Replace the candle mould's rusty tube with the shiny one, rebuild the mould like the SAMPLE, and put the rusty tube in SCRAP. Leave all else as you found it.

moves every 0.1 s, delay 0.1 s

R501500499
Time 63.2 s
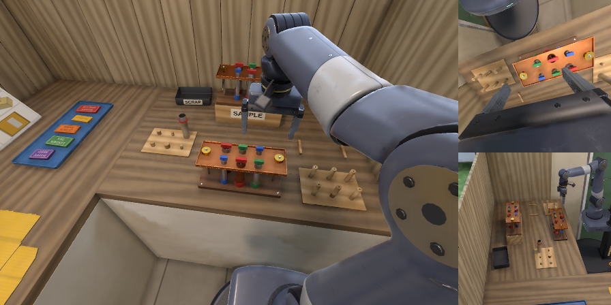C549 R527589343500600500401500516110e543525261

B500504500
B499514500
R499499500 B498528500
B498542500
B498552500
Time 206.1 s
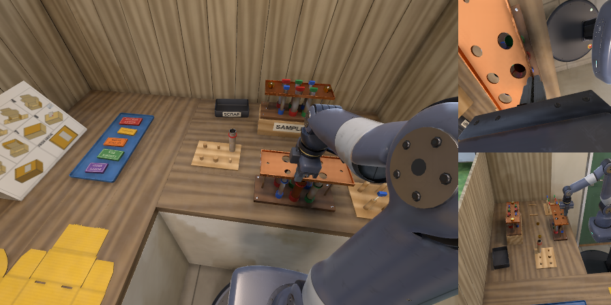C548 R552630340500600500487500401002e544526269

hold
R501499500
hold
hold
R510499503
R521498508
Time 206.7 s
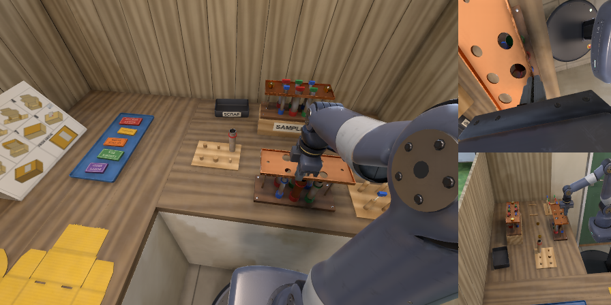C548 R553628340500600500487500401002e544525269

R532498513
R539499517
R546499519
R550498521501500499500
R551498521
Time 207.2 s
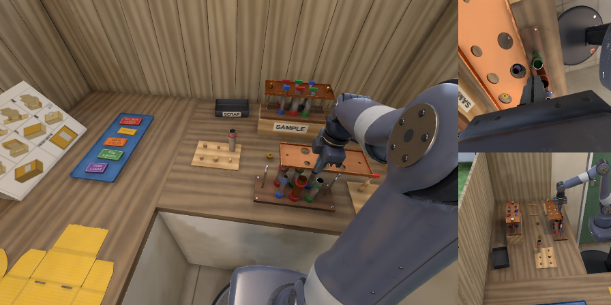C548 R572628348499600500487499401002e549528277

R551498522
R552498522
R551498521
R551498521
R551498522
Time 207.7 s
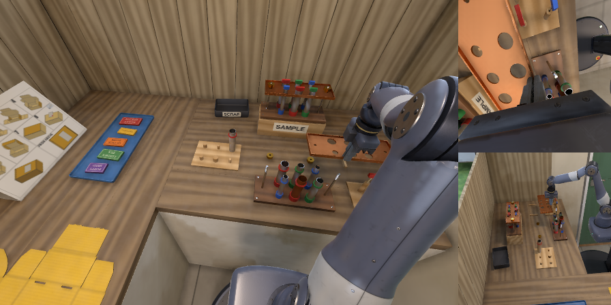C548 R600627361499600500488500401002e562535291

R550499521
R550499521
R550501521
R548504520
R541513518
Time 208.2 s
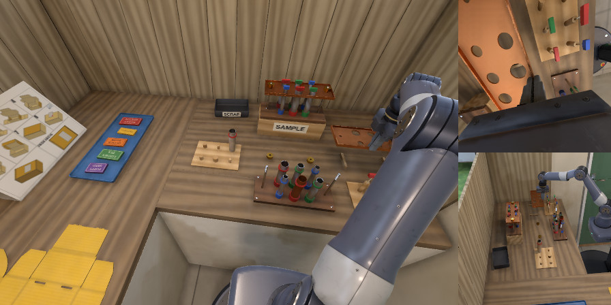C548 R624628371499600500488499401002e578549304

R533523514
R523535510
R514543505
R505548502
R500548500
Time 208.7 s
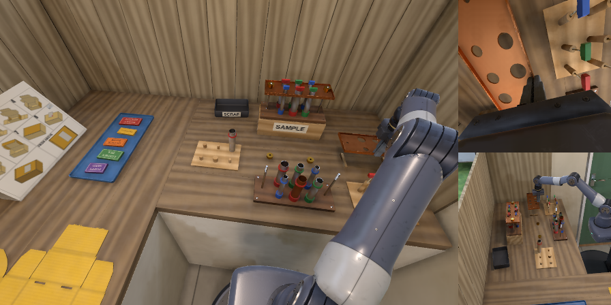C548 R641646379500600500487500401002e590567313

R499542500
R499532500
R499522500
R499515499
R499511499
